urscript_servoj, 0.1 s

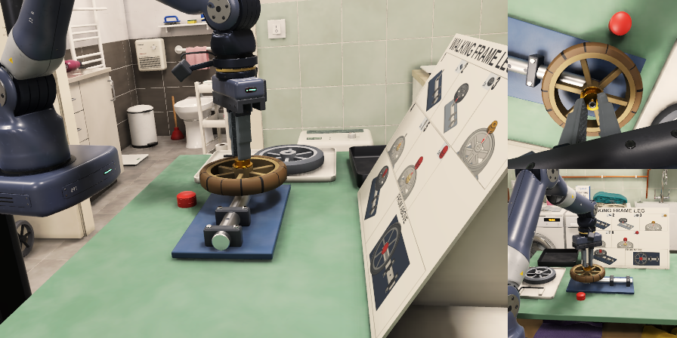R joints 10 44 69 0 68 127, 579 -89 952, -2 0 -100, -68 73 1, 17. Torso joints 497. Base. Camera 869 -825 1170, -33 89 -30, 94 32 -7
servoj([0.1710, 0.7696, 1.2017, -0.0009, 1.1873, 2.2241])
rq_move(217)
set_torso([0.497])
set_base([0.000, 0.000, 0.0000])

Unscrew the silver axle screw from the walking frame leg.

servoj([0.1699, 0.7708, 1.1985, -0.0007, 1.1928, 2.6876])
set_base([0.000, 0.000, -0.0001])
